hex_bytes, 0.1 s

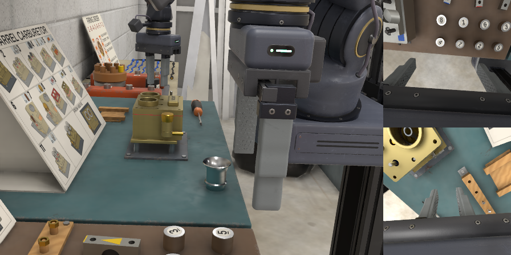R -80 216 1103, 0 100 -1, -86 1 50, 32. L 62 139 351, 0 100 0, -3 0 100, 110. Base. Camera 1128, 1 30 96, 100 -5 0

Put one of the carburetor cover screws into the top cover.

75A8D486E8097FF8C4B64800800800800800800000800800800
